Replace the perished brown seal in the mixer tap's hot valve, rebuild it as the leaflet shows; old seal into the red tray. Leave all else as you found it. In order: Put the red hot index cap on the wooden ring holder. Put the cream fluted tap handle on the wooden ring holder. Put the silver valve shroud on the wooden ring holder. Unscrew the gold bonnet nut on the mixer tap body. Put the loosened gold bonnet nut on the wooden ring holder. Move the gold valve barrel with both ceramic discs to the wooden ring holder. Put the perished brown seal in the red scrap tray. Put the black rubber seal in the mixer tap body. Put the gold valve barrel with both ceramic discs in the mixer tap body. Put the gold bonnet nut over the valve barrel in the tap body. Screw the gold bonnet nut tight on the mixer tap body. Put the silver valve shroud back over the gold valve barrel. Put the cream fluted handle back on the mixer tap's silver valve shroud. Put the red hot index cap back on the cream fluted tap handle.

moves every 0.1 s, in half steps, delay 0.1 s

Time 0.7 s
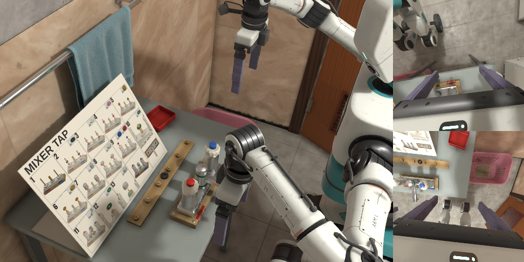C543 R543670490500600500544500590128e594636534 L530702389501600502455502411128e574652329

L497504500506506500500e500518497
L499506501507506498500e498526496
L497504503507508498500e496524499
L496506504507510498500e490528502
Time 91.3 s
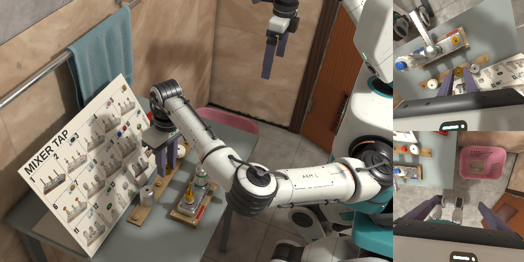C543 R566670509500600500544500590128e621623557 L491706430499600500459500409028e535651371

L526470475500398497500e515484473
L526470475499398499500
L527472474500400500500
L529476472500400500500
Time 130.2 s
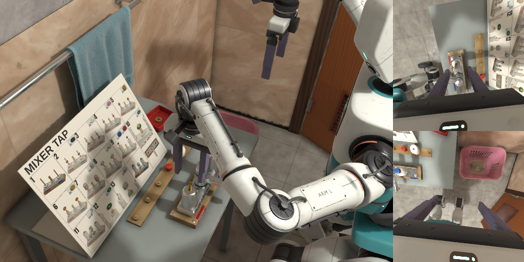C543 R566670509500600500544500590128e621623557 L504697427500600500409500541056e539649364

L481516597
L481524597
L482532595
L483536594
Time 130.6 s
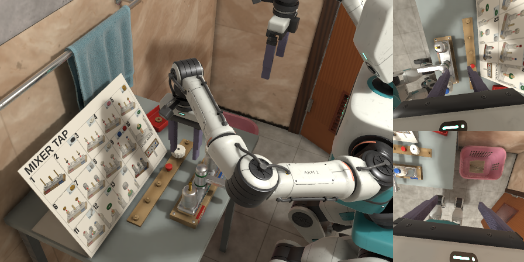C543 R566670509500600500544500590128e621623557 L500701446501600499409501541056e532649383

L482544590e487510578
L485554584e491516574
L488558566e494522560
L490556540e496526534
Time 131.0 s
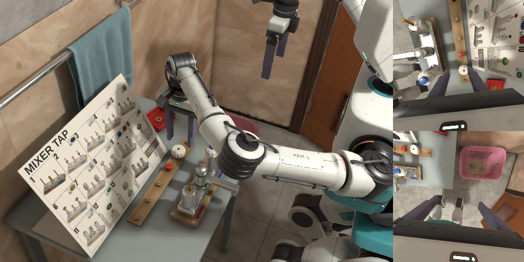C543 R566670509500600500544500590128e621623557 L497711465501600499409501541056e530652400

L494542519e498518511
hold
hold
L500500500
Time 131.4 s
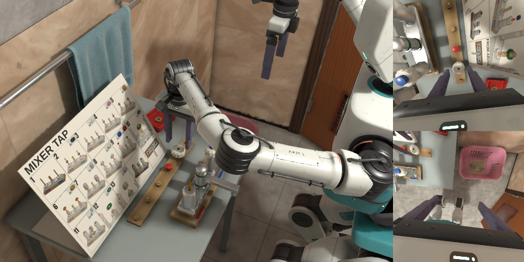C543 R566670509500600500544500590128e621623557 L496718469500600500409500541056e530654402

L500500500
L500508500
L500524500
L500538500
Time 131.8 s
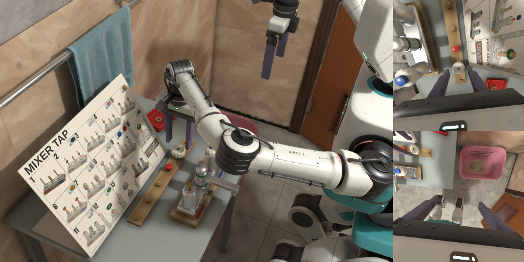C543 R566670509500600500544500590128e621623557 L496719469500600500409500541056e529656401

L500546500
L500540500
L500524500
L499510499
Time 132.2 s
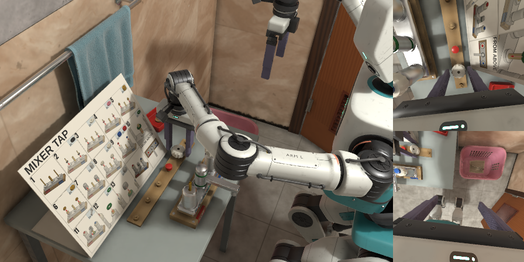C543 R566670509500600500544500590128e621623557 L496728469500600500409500541056e529660401

hold
hold
L500500500500498500460
L501500501500498500460
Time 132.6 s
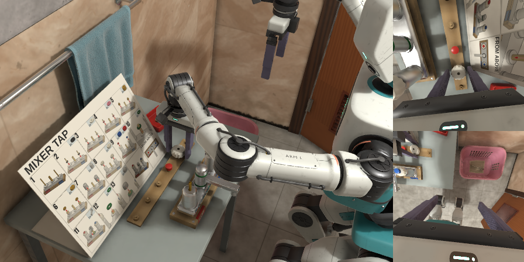C543 R566670509500600500544500590128e621623557 L496729468500600500409500541056e529660401

L500500500500500500460
hold
L500500500
L500500500500500500490
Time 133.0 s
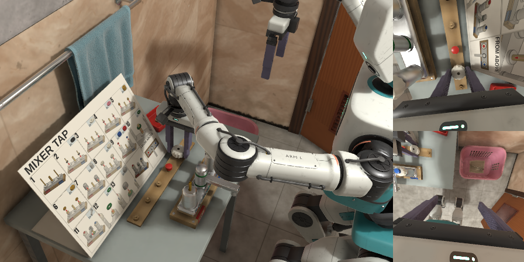C543 R566670509500600500544500590128e621623557 L496729469500600500409500540043e529660401

L500500500500500500490
L500500500500500500490
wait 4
L500484500
L501464499
L504438484500504500500
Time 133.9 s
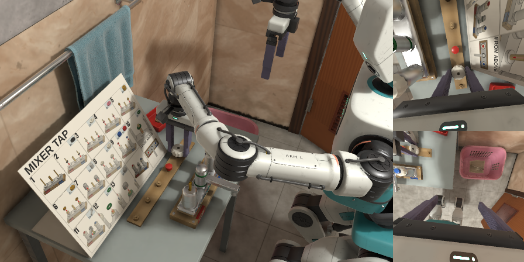C543 R566670509500600500544500590128e621623557 L496724468500600500409500541043e529658401

L506422464500506500500e506456467
L509420443500510500500e508458447
L514428426500514500500e510472430
L517440415500514497500e516480419
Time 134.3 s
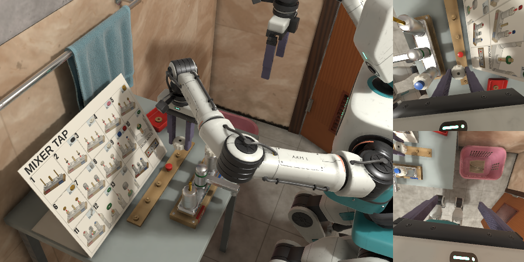C543 R566670509500600500544500590128e621623557 L498709457499600500412499547043e531651389

L518448407500514497500
L518456405499514499500
L518462402499514499500
L518468399499516499500
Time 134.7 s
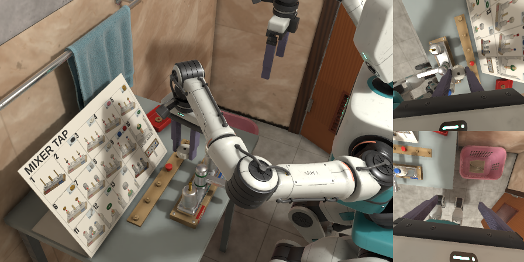C543 R566670509500600500544500590128e621623557 L502698436499600501417499556043e536649371

L518476399499514499500
L517494415499512499500
L513508436499508499500
L506514464499504499500
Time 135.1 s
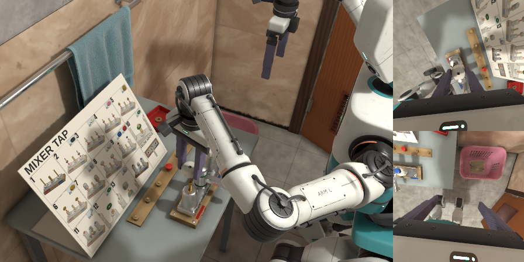C543 R566670509500600500544500590128e621623557 L505696418500600501423499564043e543652356

L501514487
hold
L499504501
hold
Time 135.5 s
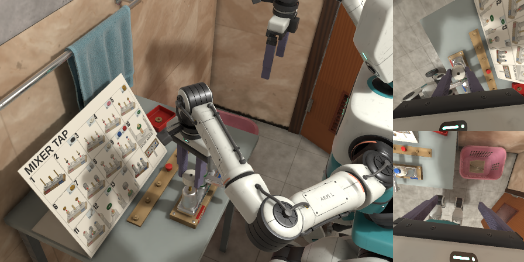C543 R566670509500600500544500590128e621623557 L505698416500600500423500564043e543653355

hold
L500504500
L500510500500498500500
L500512500500484500500e503496497
L500510500500470500500
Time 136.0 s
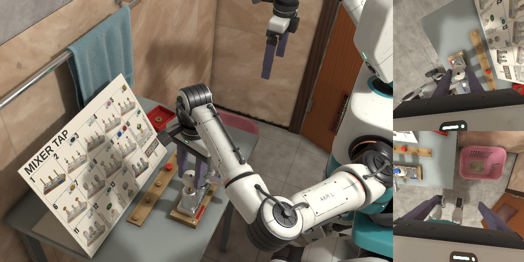C543 R566670509500600500544500590128e621623557 L505700416500600500422500562043e543653355

L501506501500464500500
L500506500500466500500
L500504500500480500500
hold
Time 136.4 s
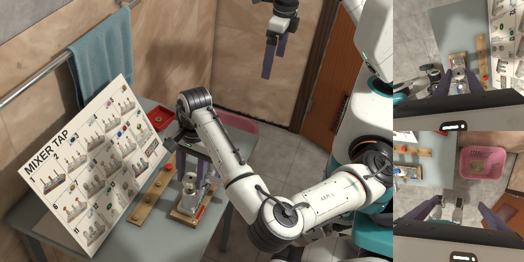C543 R566670509500600500544500590128e621623557 L505701416500600500409500541043e543653354

hold
L500518500
L500534500
L501530499
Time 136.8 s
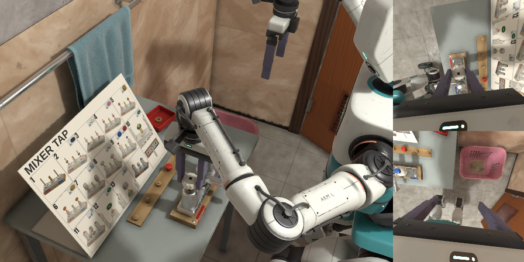C543 R566670509500600500544500590128e621623557 L505704416500600500409500541043e544655354

L500516500
L500508500
hold
hold
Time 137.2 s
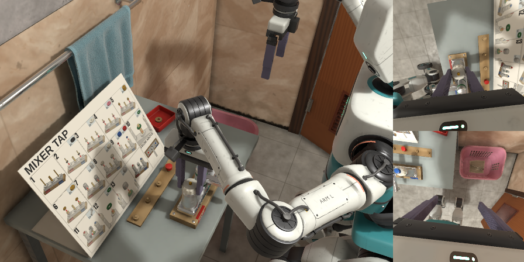C543 R566670509500600500544500590128e621623557 L505707416500600500409500541043e544655353

L500502500500500500514
L500502500500500500513
hold
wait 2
L500500500
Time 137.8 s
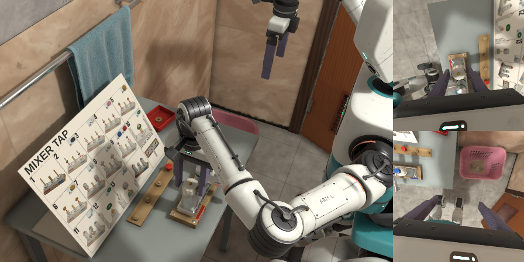C543 R566670509500600500544500590128e621623557 L505708416500600500409500541056e544656353

L500494500
L500484500
L500470500
L500456500
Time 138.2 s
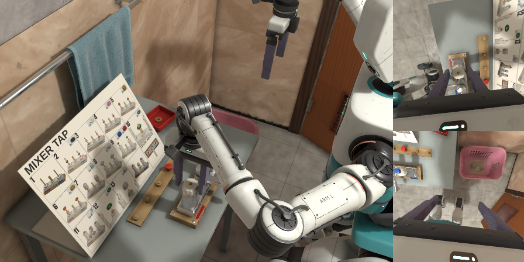C543 R566670509500600500544500590128e621623557 L505704416500600500409500541056e544655354

L492456520500500500478
L476468555e472468556
L465490579
L459514591
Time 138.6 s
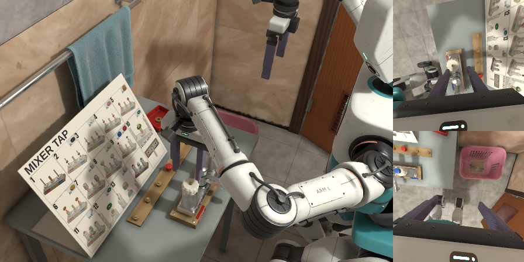C543 R566670509500600500544500590128e621623557 L500698429500600500409500541034e538649364

L459534591
L461546589
L463558581
L467572570
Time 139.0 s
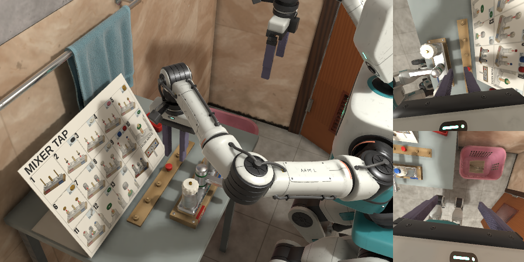C543 R566670509500600500544500590128e621623557 L492709448501600500409501541034e532651383

L475576553
L485568530e492522526
L493548513
L499522504
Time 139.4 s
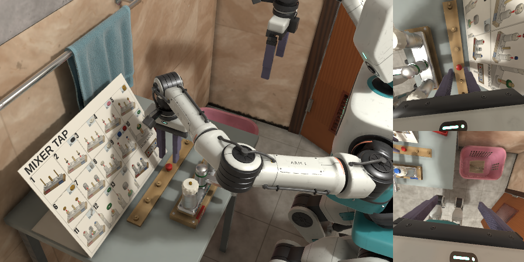C543 R566670509500600500544500590128e621623557 L489720453500600500409500541034e530656391

hold
hold
L499512499
L499524499
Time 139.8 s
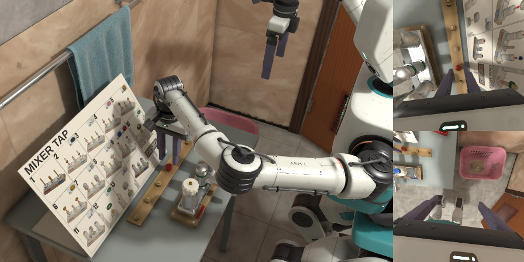C543 R566670509500600500544500590128e621623557 L489722454500600500409500541034e530657390

L500532500
L500534500
L500528500
L499516499
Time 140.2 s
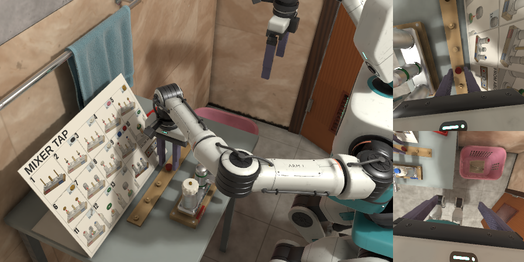C543 R566670509500600500544500590128e621623557 L489729453500600500409500541034e529660390

L500506500
hold
hold
L500500500500500500466
hold
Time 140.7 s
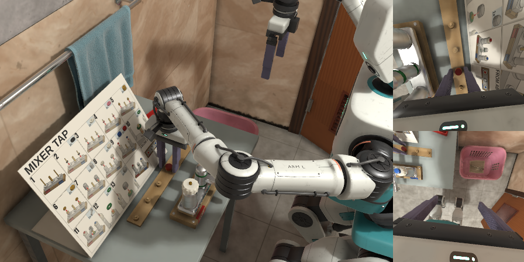C543 R566670509500600500544500590128e621623557 L489730453500600500409500541034e529661390

hold
hold
hold
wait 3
L500484500
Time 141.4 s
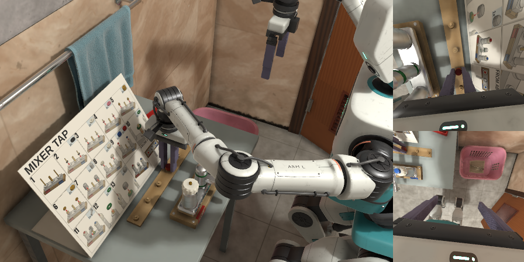C543 R566670509500600500544500590128e621623557 L489730453500600500409500541021e529661390

L501464499
L507436487500504500500
L512416473500508500500e509462473
L521414451499512499500e514460456
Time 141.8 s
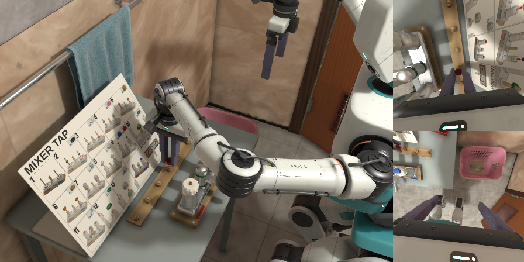C543 R566670509500600500544500590128e621623557 L491714449499600501410499544021e530655386

L529422434499516499500e518468440
L533432424499518499500e524478427
L538442418499518499500
L541452412499518499500
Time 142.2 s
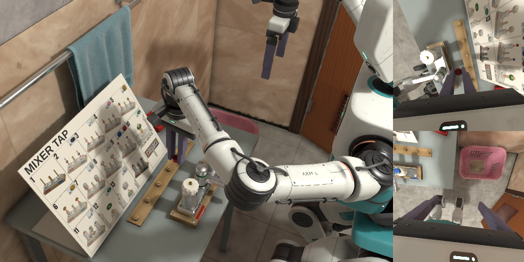C543 R566670509500600500544500590128e621623557 L497701435499600500416499554021e535650371

L541464409500518497500
L535484421500514497500
L528504438499510499500
L514512467499506499500
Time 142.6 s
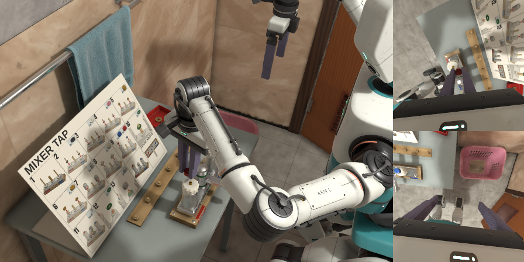C543 R566670509500600500544500590128e621623557 L505697418499600501422499563021e543652356

L504512490
L500508500499500499500
L500504500
hold
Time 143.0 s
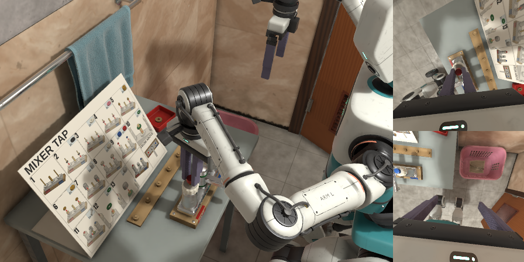C543 R566670509500600500544500590128e621623557 L506699416500600500423500564021e543653355

hold
L500506500
L500510500500498500500
L499510499500484500500
L500508500500470500500
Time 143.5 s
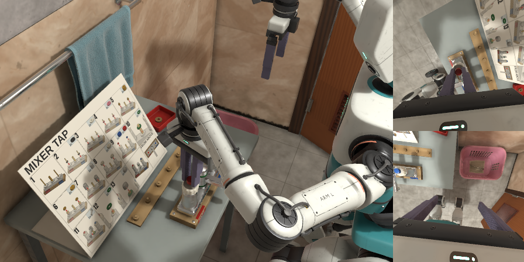C543 R566670509500600500544500590128e621623557 L505701416500600500420500560021e543654355

L500506500500466500500e504496496
L500504500500466500500
L500502500500478500500
hold
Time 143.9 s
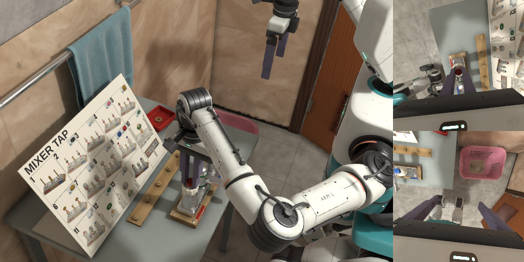C543 R566670509500600500544500590128e621623557 L505702416500600500408500540021e543653354

hold
L500504500
L500508500
L500512500
L500516500
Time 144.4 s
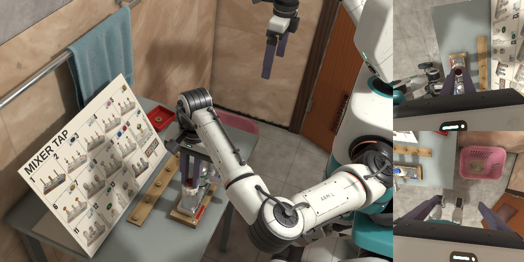C543 R567670509500600500544500590128e621623557 L505702416499600500408499540021e544653354

L500516500
hold
L500510500
L500504500
hold
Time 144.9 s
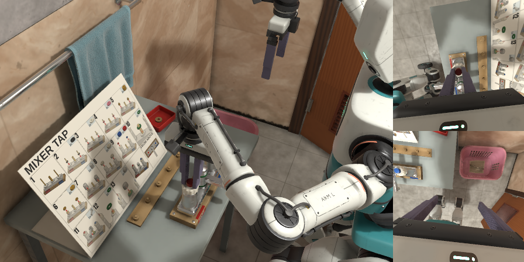C543 R567670509500600500544500590128e621623557 L505702416500600500408500540021e543653354

hold
hold
L500502500500500500515
L500502500500500500513
hold
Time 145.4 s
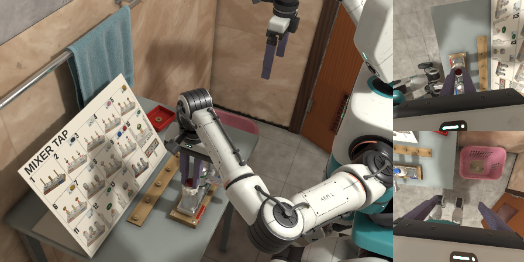C543 R566670509500600500544500590128e621623557 L505702416500600500408500540031e543653354

hold
L500502500
hold
L500490500
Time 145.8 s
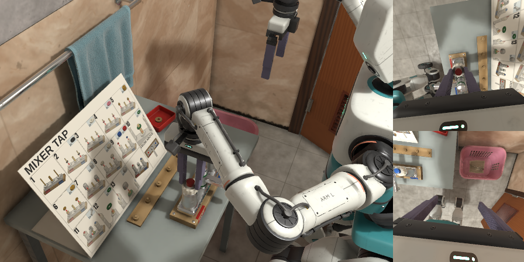C543 R566670509500600500544500590128e621623557 L505702416500600500408500540034e543654354

L500470500
L503448503500500500540
L506432508500500500540
L513428518500500500540e496460521
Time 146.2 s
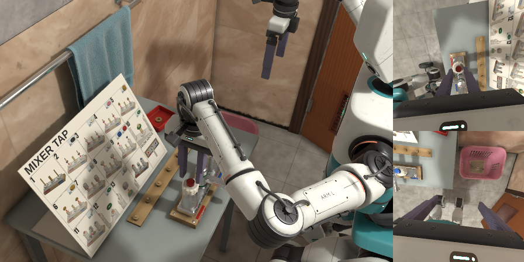C543 R566670509500600500544500590128e621623557 L506692417500600500408500540044e543650356

L524428530500500500540e501444525
L534436540500500500535e505440527
L540448548e508442529
L537462545e508452527
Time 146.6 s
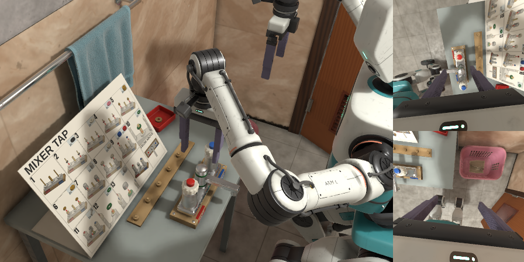C543 R566670509500600500544500590128e621623557 L513678425500600500408500540075e544638362

L528476534e502470521
L518488519
L507496507
hold
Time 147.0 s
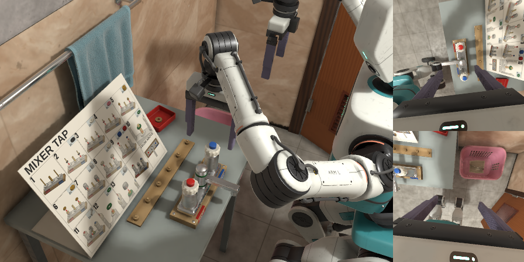C543 R566670509500600500544500590128e621623557 L517675430500600500408500540100e544634365

hold
hold
hold
hold
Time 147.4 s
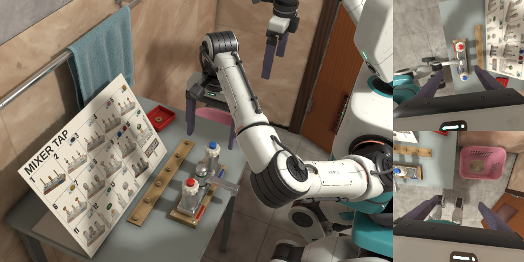C543 R566670509500600500544500590128e621623557 L517675430500600500408500540100e544634365

hold
hold
hold
hold
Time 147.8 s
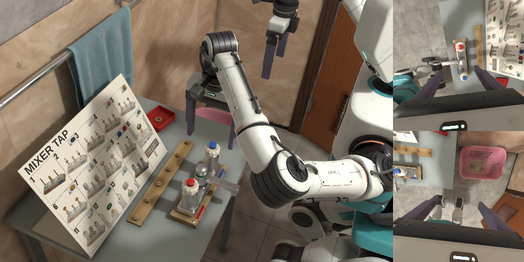C543 R566670509500600500544500590128e621623557 L517675430500600500408500540100e544634365

done
